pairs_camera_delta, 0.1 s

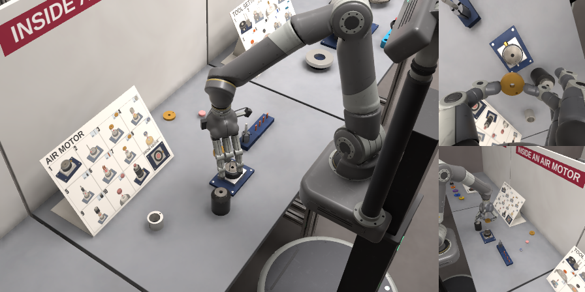R 4 16 1614, -1 70 71, 34 67 -66, 40, tips 0 -32 159, 30 94 176, 0 32 160, -30 95 176. Base. Camera 1311, 1 -70 -71

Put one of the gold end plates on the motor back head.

position x=+1 y=+7 z=+1 rotation rx=-0.5 ry=-3.9 rz=-3.9 grip=-15 thumb thumb_x=+0 thumb_y=+11 thumb_z=-5 index index_x=+0 index_y=+1 index_z=+0 middle middle_x=+0 middle_y=-17 middle_z=-7 ring ring_x=+0 ring_y=+0 ring_z=+0 | base forward=+0 left=+0 turn_left=+0.0
